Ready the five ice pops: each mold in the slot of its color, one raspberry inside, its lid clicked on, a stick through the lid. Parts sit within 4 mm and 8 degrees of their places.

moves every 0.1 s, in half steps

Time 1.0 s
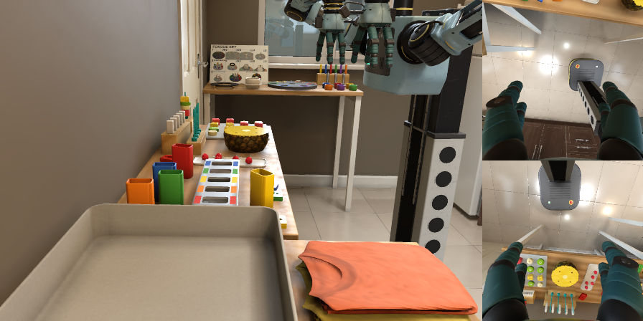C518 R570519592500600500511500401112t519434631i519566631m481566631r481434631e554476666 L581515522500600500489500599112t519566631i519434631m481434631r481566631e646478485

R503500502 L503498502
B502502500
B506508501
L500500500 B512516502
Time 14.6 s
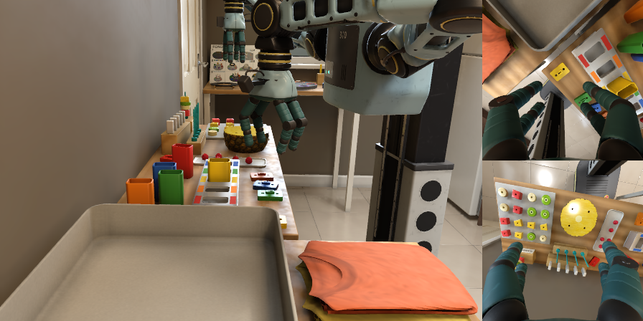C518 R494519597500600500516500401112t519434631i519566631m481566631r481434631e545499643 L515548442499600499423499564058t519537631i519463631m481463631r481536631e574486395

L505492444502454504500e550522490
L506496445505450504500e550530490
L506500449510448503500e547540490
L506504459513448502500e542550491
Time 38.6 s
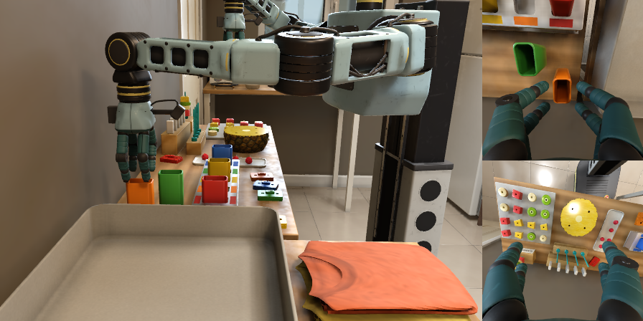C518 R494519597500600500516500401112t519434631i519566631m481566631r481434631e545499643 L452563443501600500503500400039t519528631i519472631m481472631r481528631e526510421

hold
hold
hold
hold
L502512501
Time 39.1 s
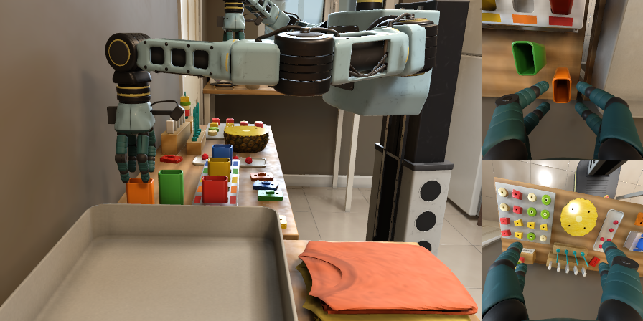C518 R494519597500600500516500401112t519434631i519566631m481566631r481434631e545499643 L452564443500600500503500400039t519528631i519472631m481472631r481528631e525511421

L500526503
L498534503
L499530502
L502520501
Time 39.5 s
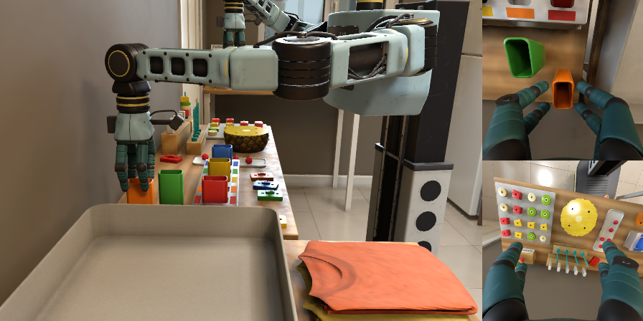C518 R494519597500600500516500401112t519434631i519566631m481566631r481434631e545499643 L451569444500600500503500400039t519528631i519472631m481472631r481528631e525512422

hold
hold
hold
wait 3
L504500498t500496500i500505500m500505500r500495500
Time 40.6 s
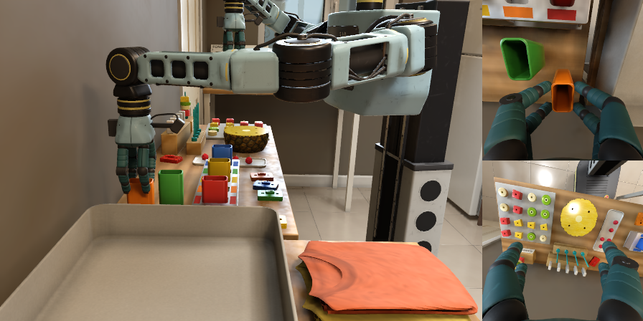C518 R494519597500600500516500401112t519434631i519566631m481566631r481434631e545499643 L452570444500600500503500400030t519523631i519477631m481477631r481523631e525513421

L506434502t500496499i500509498m500509498r500491498
L520398507t500492497i500515495m500515495r500485495
L538376516t500490497i500516495m500516495r500484495
L567382528500502500500
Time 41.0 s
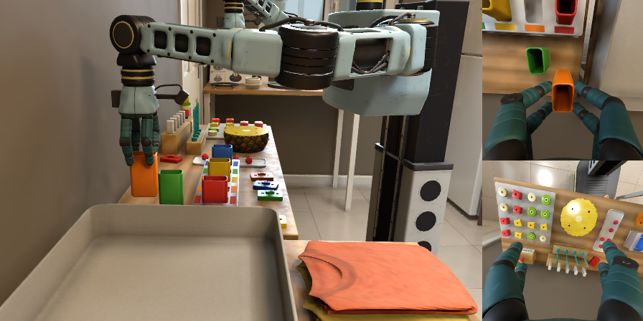C518 R494519597500600500516500401112t519434631i519566631m481566631r481434631e545499643 L455554446499600500503500400027t519522630i519479631m481479631r481522631e526508419

L596402539
L620442550500504500500
L635480556500504497500
L635520556500504497500
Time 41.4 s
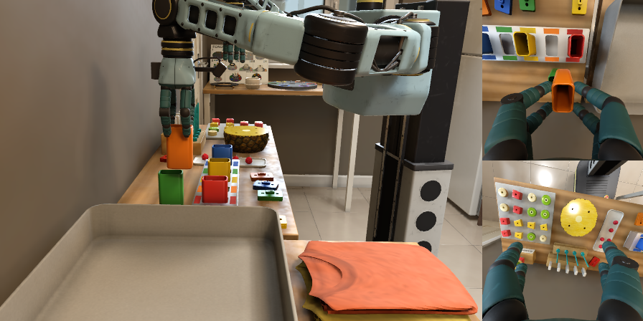C518 R494519597500600500516500401112t519434631i519566631m481566631r481434631e545499643 L473545454498600499501499400027t519522630i519479631m481479631r481522631e534505411

L625550554
L593564540502504497500
L561564526
L532546511
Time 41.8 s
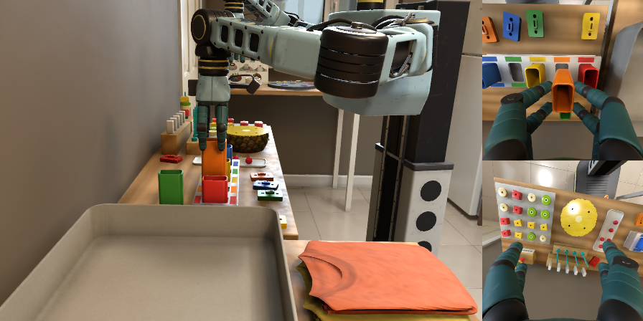C518 R494519597500600500516500401112t519434631i519566631m481566631r481434631e545499643 L487554460499600500499500400027t519522630i519479631m481479631r481522631e540509406

L515526504
hold
hold
hold
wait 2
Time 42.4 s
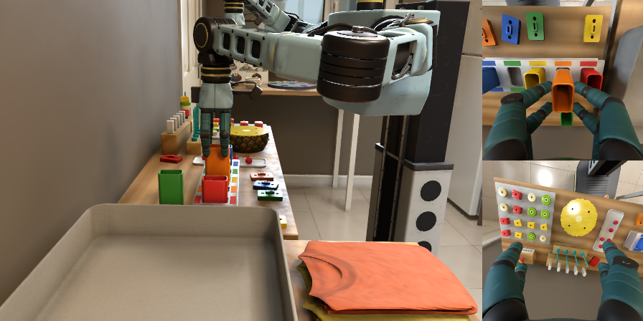C518 R494519597500600500516500401112t519434631i519566631m481566631r481434631e545499643 L488556460500600500499500400027t519522630i519479631m481479631r481522631e541510405

hold
hold
L500500500
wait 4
L501506498
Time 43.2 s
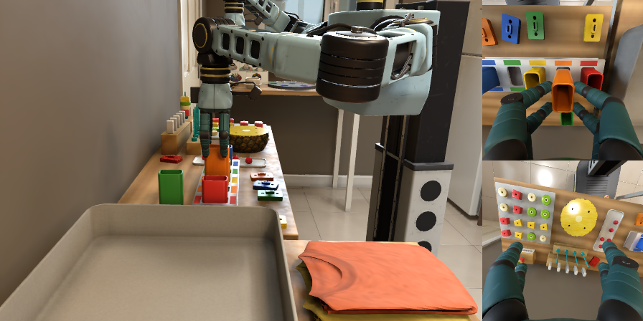C518 R494519597500600500516500401112t519434631i519566631m481566631r481434631e545499643 L488556461500600500499500400027t519522630i519479631m481479631r481522631e541510405

L501512498500498500500
L501518498
L501520498
L503516500
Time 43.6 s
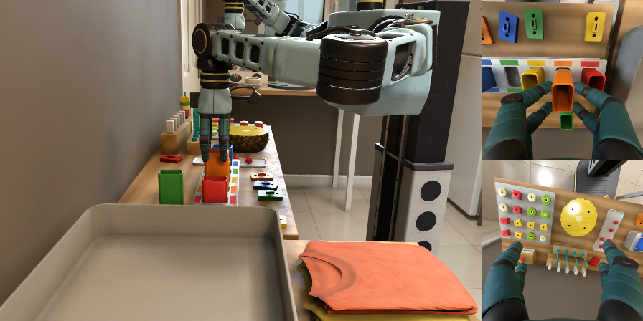C518 R494519597500600500516500401112t519434631i519566631m481566631r481434631e545499643 L488559460500600500500500400027t519522630i519479631m481479631r481522631e541511405

hold
hold
hold
hold
L501518498e500500500
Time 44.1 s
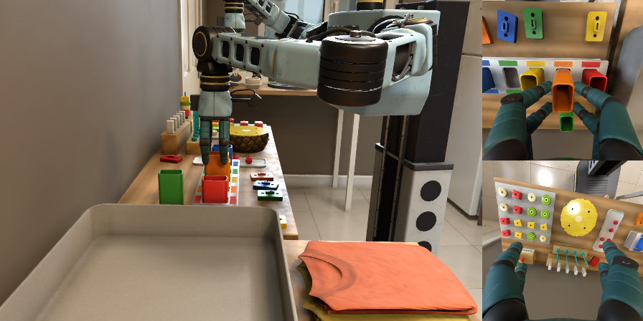C518 R494519597500600500516500401112t519434631i519566631m481566631r481434631e545499643 L488560460500600500500500400027t519522630i519479631m481479631r481522631e541512405

L501538498
L501548498
L501544498
L503530500
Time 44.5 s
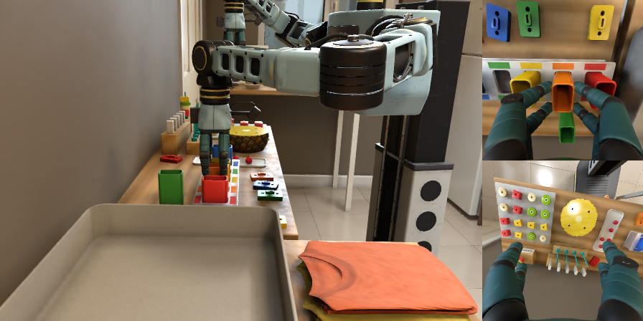C518 R494519597500600500516500401112t519434631i519566631m481566631r481434631e545499643 L488567460500600500500500400027t519522630i519479631m481479631r481522631e541513405

hold
hold
hold
L501500498t500494498i500511496m500511496r500488496
L501494498t500498500i500504499m500504499r500496499
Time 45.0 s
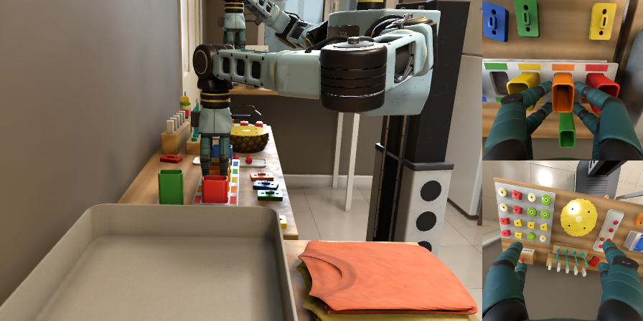C518 R494519597500600500516500401112t519434631i519566631m481566631r481434631e545499643 L488568460500600500500500400027t519522630i519479631m481479631r481522631e541514405

L501474498t500501500i500499500m500499500r500501500
L498454499t500503500i500497500m500497500r500503500
L477446498500498500500t500504500i500496500m500496500r500504500
L449454494500496500500
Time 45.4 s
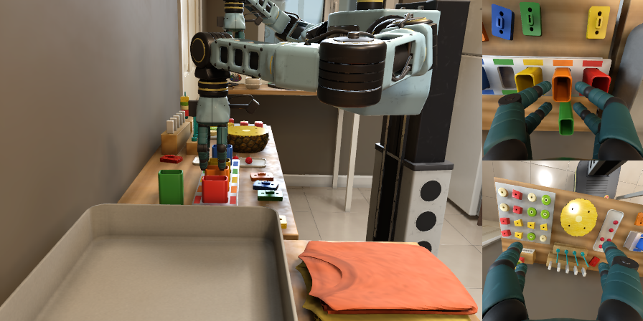C518 R494519597500600500516500401112t519434631i519566631m481566631r481434631e545499643 L486562460500600500500500400034t519526630i519475631m481475631r481525631e541512405

L413474490500494500500i500496500m500497500r500503500
L387494488499494502500
L392514487t500501500m500498500
L416526489499496502500
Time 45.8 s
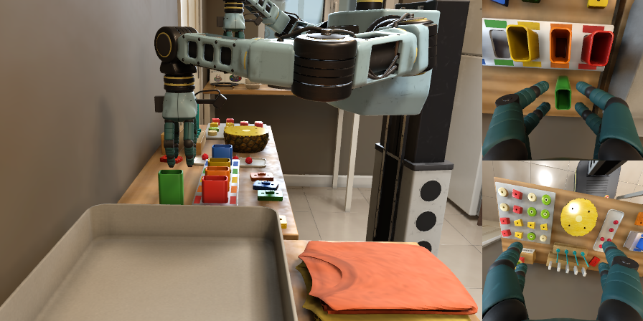C518 R494519597500600500516500401112t519434631i519566631m481566631r481434631e545499643 L471561458501600500503500400038t519527631i519472631m481473631r481527631e532511413

L453522492
L481514496
hold
hold
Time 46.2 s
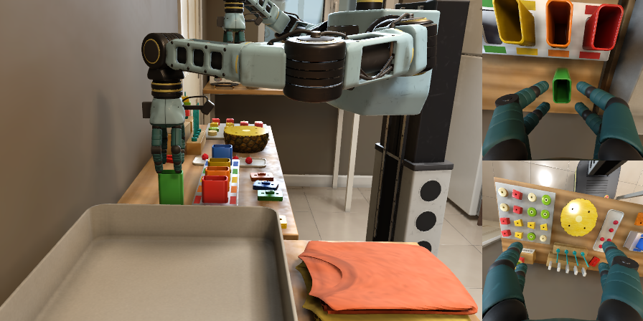C518 R494519597500600500516500401112t519434631i519566631m481566631r481434631e545499643 L465564458501600500504500400039t519528631i519472631m481472631r481528631e529512416

L501500498
hold
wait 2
L500512500
L499526502
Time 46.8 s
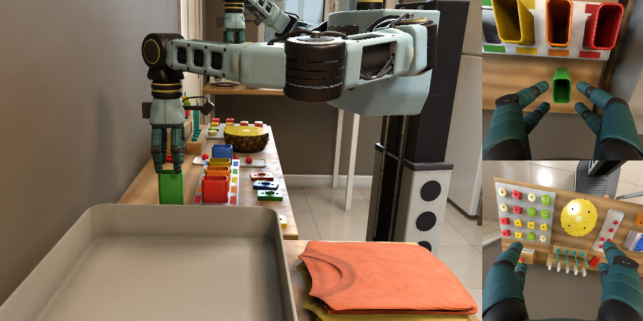C518 R494519597500600500516500401112t519434631i519566631m481566631r481434631e545499643 L465564458500600500504500400039t519528631i519472631m481472631r481528631e529512416

L498534503
L499530502
L502520501
hold
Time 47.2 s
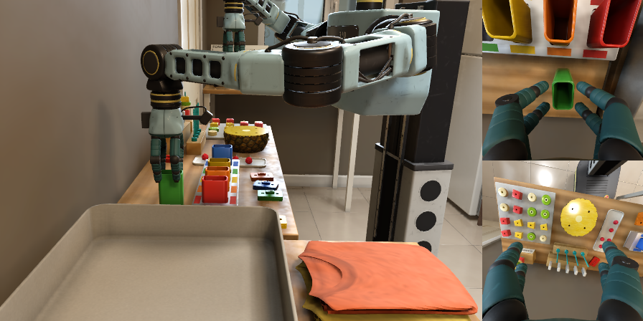C518 R494519597500600500516500401112t519434631i519566631m481566631r481434631e545499643 L464569458500600500504500400039t519528631i519472631m481472631r481528631e529514417

hold
hold
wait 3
Lt500496501i500505500m500505500r500495500
L504500498
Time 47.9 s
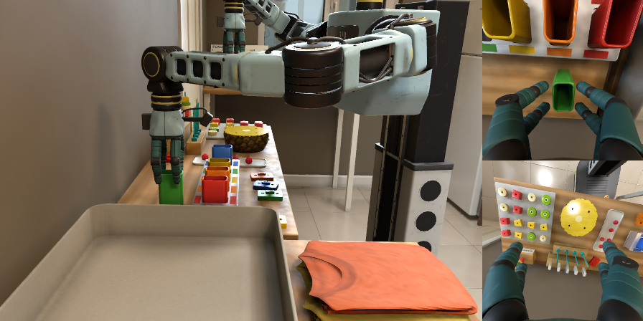C518 R494519597500600500516500401112t519434631i519566631m481566631r481434631e545499643 L464570458500600500504500400038t519527631i519473631m481473631r481527631e529515417

Lt500496500i500505500m500505500r500495500
L504496498t500495500i500505500m500505500r500495500
L503468500t500495499i500506499m500506499r500494499
L505434504t500492497i500512496m500512496r500488496
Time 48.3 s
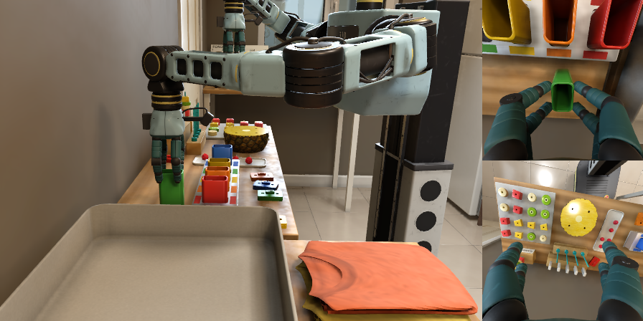C518 R494519597500600500516500401112t519434631i519566631m481566631r481434631e545499643 L464569458500600500504500400029t519522631i519477631m481477631r481522631e529514417

L516398519t500490496i500517494m500517494r500483494
L531378538500502500500
L552380567500504500500i500515495r500485495
L570400590500504500500e485458514
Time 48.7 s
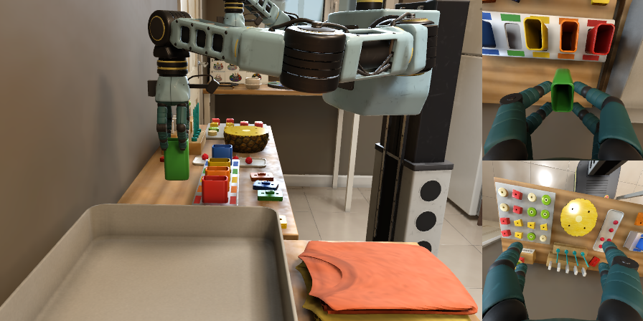C518 R494519597500600500516500401112t519434631i519566631m481566631r481434631e545499643 L468551463500600500504500400027t519521630i519478631m481478631r481521631e528508417

L584436608500504500500e482472524
L591474616500504500500e480488527
L587516610501506498500e478506529
L577550598
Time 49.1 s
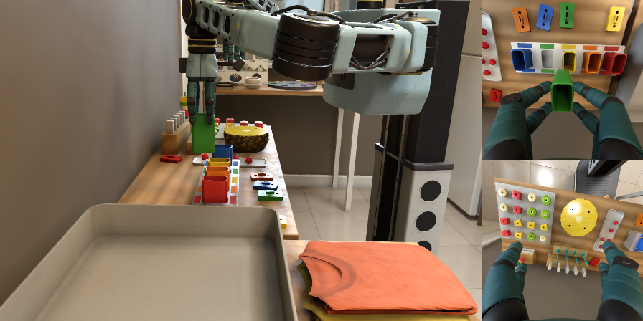C518 R494519597500600500516500401112t519434631i519566631m481566631r481434631e545499643 L479544479499600499502499400027t519521630i519478631m481478631r481521631e525505420

L556568569501504498500
L534570541
L518550516
L509528504
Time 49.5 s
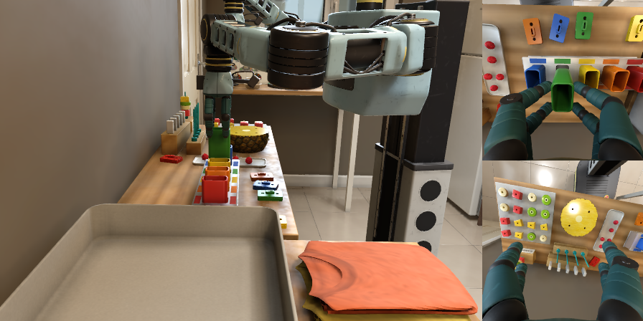C518 R494519597500600500516500401112t519434631i519566631m481566631r481434631e545499643 L488555490499600499500499400027t519521630i519478631m481478631r481521631e524509423

hold
hold
hold
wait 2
L502506497
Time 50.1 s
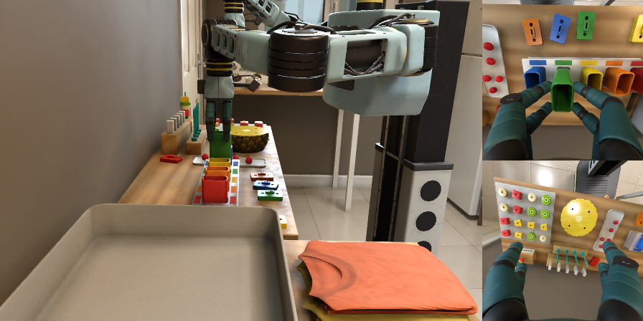C518 R494519597500600500516500401112t519434631i519566631m481566631r481434631e545499643 L488556491500600500499500400027t519521630i519478631m481478631r481521631e524510423

L501512496503500500500
L501520496
L501522498
L501516498
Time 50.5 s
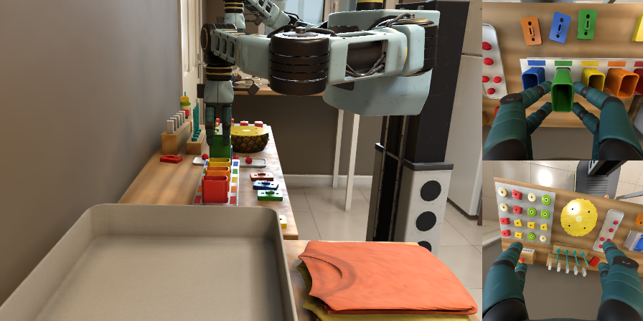C518 R494519597500600500516500401112t519434631i519566631m481566631r481434631e545499643 L488559490500600501499501400027t519521630i519478631m481478631r481521631e524511423

hold
hold
hold
L501520498
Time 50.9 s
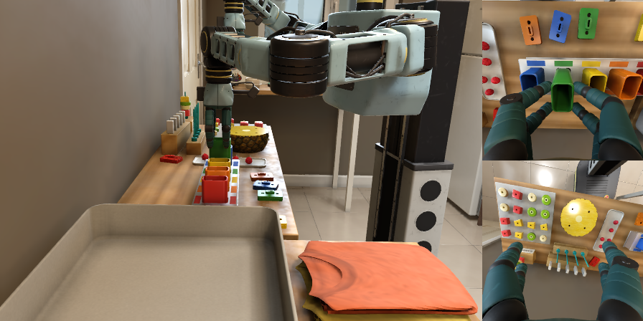C518 R494519597500600500516500401112t519434631i519566631m481566631r481434631e545499643 L488560490500600501499501400027t519521630i519478631m481478631r481521631e524511423

L501538498
L501548498
L503544500
L501530498
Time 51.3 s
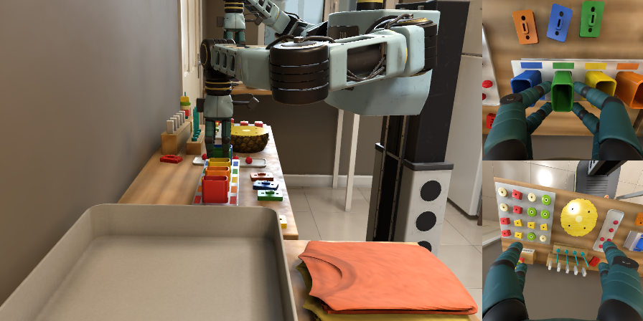C518 R494519597500600500516500401112t519434631i519566631m481566631r481434631e545499643 L488567490500600501499501400027t519521630i519478631m481478631r481521631e525514423

hold
hold
L501502498
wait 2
L501500498t500496499i500508498m500508498r500492498
L501494498t500499500i500499500m500499500r500499500
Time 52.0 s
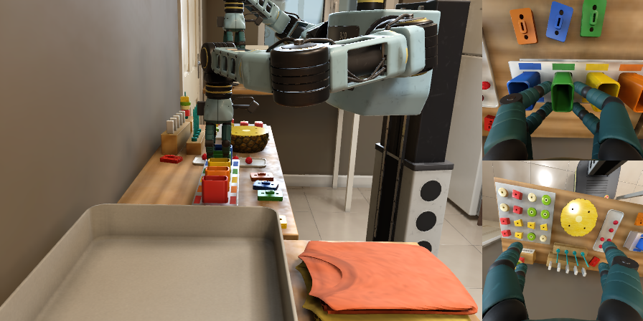C518 R494519597500600500516500401112t519434631i519566631m481566631r481434631e545499643 L488568490500600501499501400028t519522630i519478631m481478631r481522631e525515423

L501474498t500502500i500498500m500498500r500502500
L503452502499502502500t500503500i500497500m500497500r500503500
L510446517499514504500t500503500i500498500r500503500
L518454539500532507500
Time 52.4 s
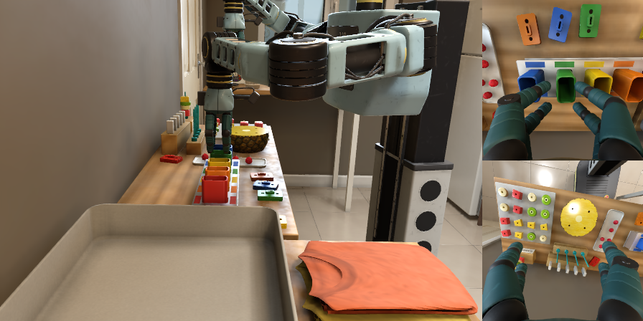C518 R494519597500600500516500401112t519434631i519566631m481566631r481434631e545499643 L488562492499600501495501400034t519525630i519475631m481475631r481525631e524513423

L529470572502556511500i500498500m500498500r500502500
L539484604504574515500t500501500r500502500
L547502630505584516500t500501501
L552514644508588516500t500501501
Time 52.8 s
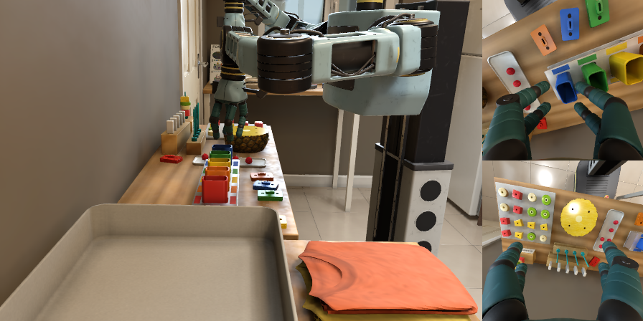C518 R494519597500600500516500401112t519434631i519566631m481566631r481434631e545499643 L494560509492600504457500410037t519526631i519474631m481474631r481527631e519511431

L556530649511588516500
L555544646512588514500t500501500
L549560632513586512500
L542570611514580511500
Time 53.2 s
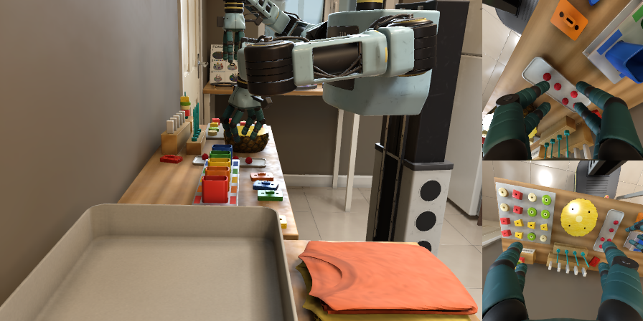C518 R494519597500600500516500401112t519434631i519566631m481566631r481434631e545499643 L502567533489598515419499441038t519527631i519473631m481473631r481527631e515515447

L531574578514562508500
L521570548511540506500
L510550523506520502500
L507528508
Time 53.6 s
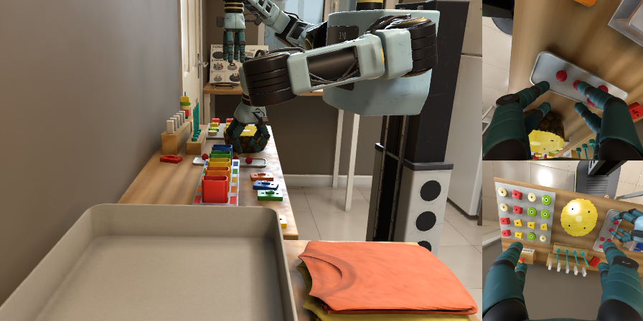C518 R494519597500600500516500401112t519434631i519566631m481566631r481434631e545499643 L505578541490597522408500462038t519527631i519473631m481473631r481527631e515521453

hold
hold
L501500498
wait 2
L502512501t500495500i500504500m500505500r500495500
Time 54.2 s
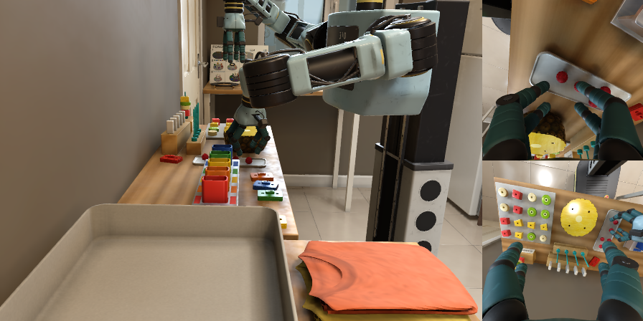C518 R494519597500600500516500401112t519434631i519566631m481566631r481434631e545499643 L505578542491597522408500462038t519527631i519473631m481473631r481527631e515522453

L502524501
L502532501t500499500i500501500m500501500r500498500
L503528500t500496499i500507499m500507499r500493499
L503518500t500499500i500500501m500501500r500499500
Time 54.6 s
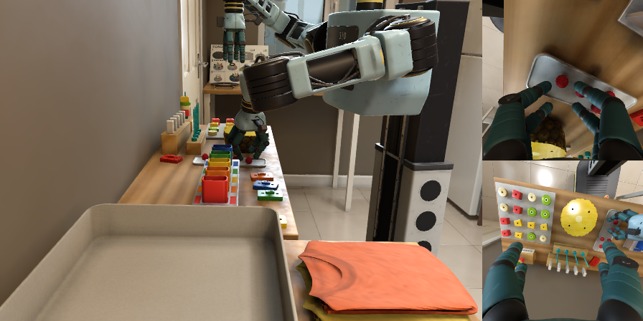C518 R494519597500600500516500401112t519434631i519566631m481566631r481434631e545499643 L505583542491597522408500462030t519523631i519477631m481478631r481522631e516523454

Lt500495499i500506499m500506499r500494499
L501502498t500500501i500499500m500499500r500501500
Lt500501500
hold
hold
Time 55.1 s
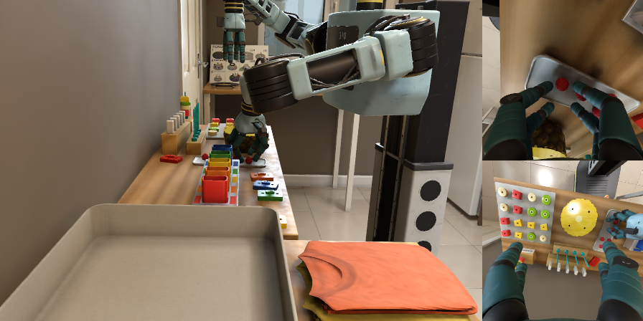C518 R494519597500600500516500401112t519434631i519566631m481566631r481434631e545499643 L505584542491597522408500462027t519522631i519478631m481479631r481521631e516524454

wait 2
L501500498t500496500i500504500m500504500r500496500
L501502498
Lt500496500r500496500
Lt500496500i500504500m500504500r500496500
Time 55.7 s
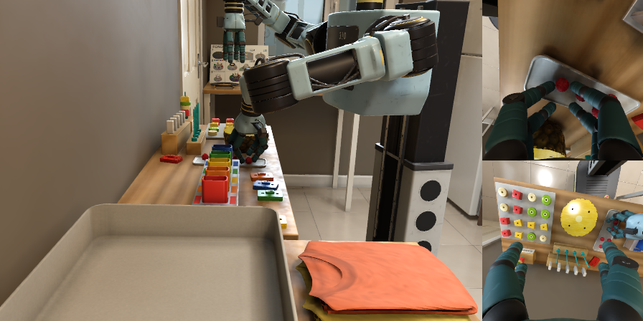C518 R494519597500600500516500401112t519434631i519566631m481566631r481434631e545499643 L505584542491597522408500462020t519518631i519482631m481483631r481517631e516524454

Lt500496500i500504500
L503494500t500498499i500504499m500504499r500496499
L502470497t500498499i500504499r500496499
L502440494t500497499i500505499m500504499r500496499
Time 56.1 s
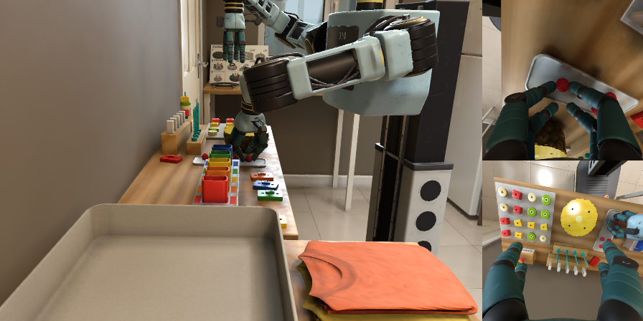C518 R494519597500600500516500401112t519434631i519566631m481566631r481434631e545499643 L505582542491597522408500462016t519516630i519484631m481486630r481513630e516524454

L497416470498504499500
L492406441496508499500
L484412405492514497500
L480424377490518497500
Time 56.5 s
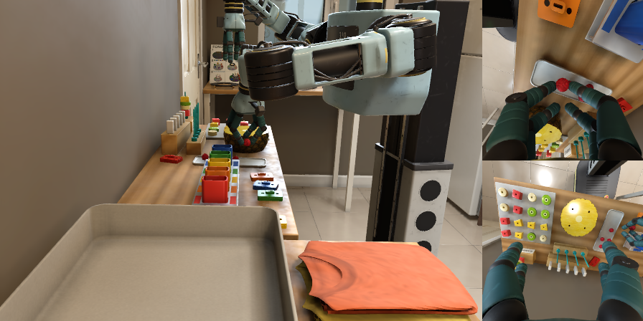C518 R494519597500600500516500401112t519434631i519566631m481566631r481434631e545499643 L503568532492598520406500466016t519516631i519484631m481489629r481511630e515517447

L475440359488520496500
L475452349488520496500
L475462344488518496500e550466387
L474470341488516496500e558470393
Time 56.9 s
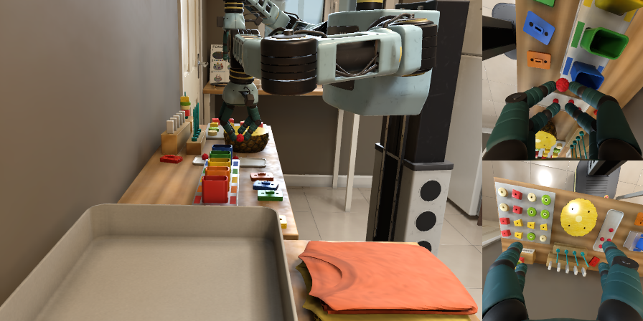C518 R494519597500600500516500401112t519434631i519566631m481566631r481434631e545499643 L498560508496599515403499477016t519516631i519484631m481489629r481511630e521512428

L473478340488516496500
L473482340488516496500
L473488340488518499500
L474492338488518499500
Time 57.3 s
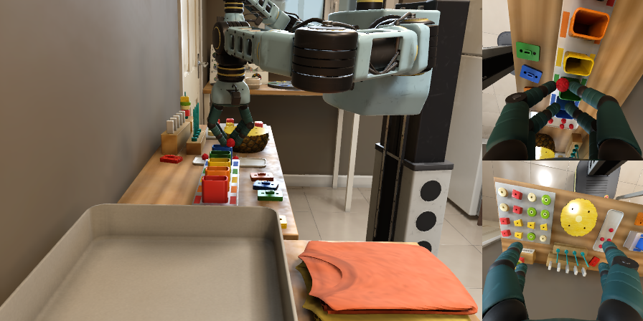C518 R494519597500600500516500401112t519434631i519566631m481566631r481434631e545499643 L494557482498599510401500486016t519516631i519484631m481489629r481511630e532508413

L474498338487518498500
L474504341486520499500
L477512360486520499500
L482522384487518500500
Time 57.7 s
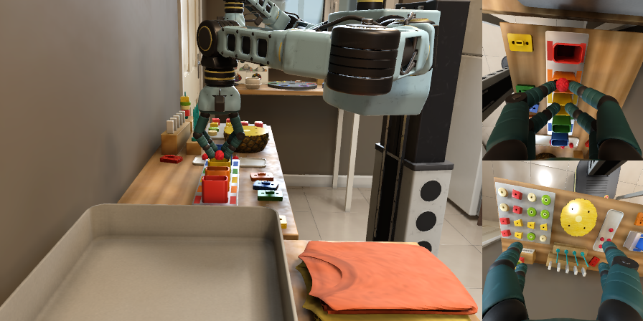C518 R494519597500600500516500401112t519434631i519566631m481566631r481434631e545499643 L489558458499600503400500497016t519516631i519484631m481489629r481511630e543508403

L489534422
L495542456
L499534482
hold
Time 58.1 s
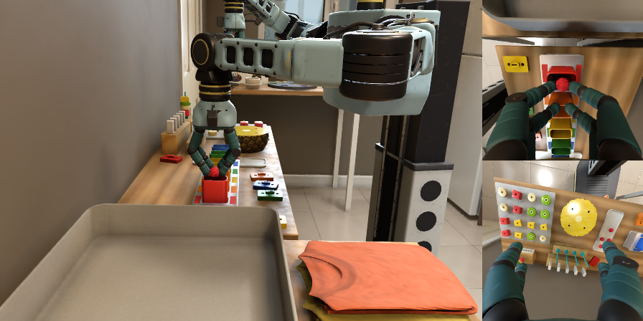C518 R494519597500600500516500401112t519434631i519566631m481566631r481434631e545499643 L488563450500600501400500500016t519516631i519484631m481489629r481511630e547509401

hold
hold
hold
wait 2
Lt500499500i500503499
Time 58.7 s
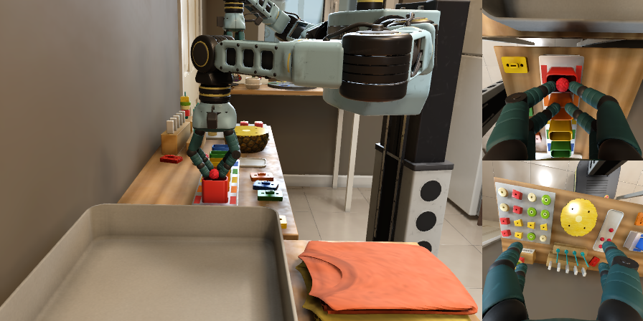C518 R494519597500600500516500401112t519434631i519566631m481566631r481434631e545499643 L488564450499600500400499500016t519516631i519484631m481489629r481511630e547510401

L503496500t500499500i500499500
L504480505t500502500i500498500m500498500r500502500
L504464515t500504500i500496500m500495500r500505500
L508458553504500501500t500507500i500495500m500492501r500509501
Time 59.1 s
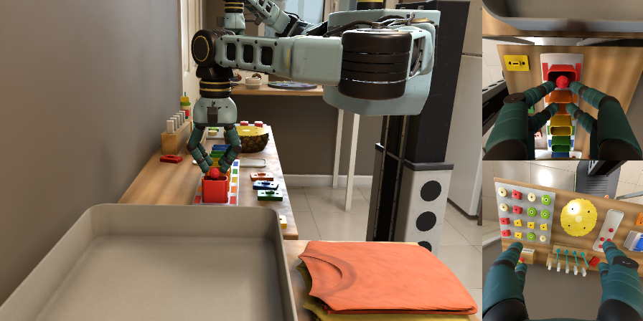C518 R494519597500600500516500401112t519434631i519566631m481566631r481434631e545499643 L488561451499600501400499500021t519519631i519481631m481486629r481514630e547509401

L510460593510500500500t500504500m500492501r500508501e457486528
L515472631513500500500t500502500m500494501r500506501
L516484652513500500500m500496501r500504501
L519494662513500500500m500497501
